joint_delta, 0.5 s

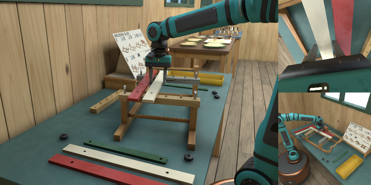R joints 27 -10 115 0 75 60, 491 -219 170, 0 0 -100, 100 6 0, 49. Camera 275 813 482, 27 -91 -33, -96 -28 0

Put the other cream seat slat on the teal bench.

R499500497500504501482
